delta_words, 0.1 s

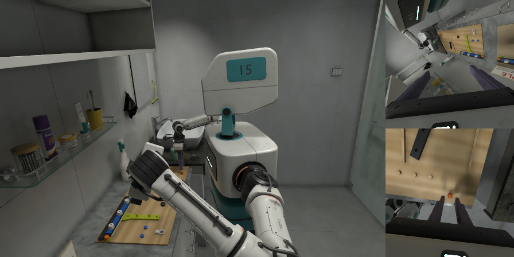R -116 699 1309, 0 100 0, 11 0 99, 33. L -169 342 617, -28 48 83, -32 77 -55, 128. Base. Camera 765, -2 33 94, 100 7 0

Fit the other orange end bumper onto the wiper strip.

R left 1 down 17 away 1 L right 0 B500500500
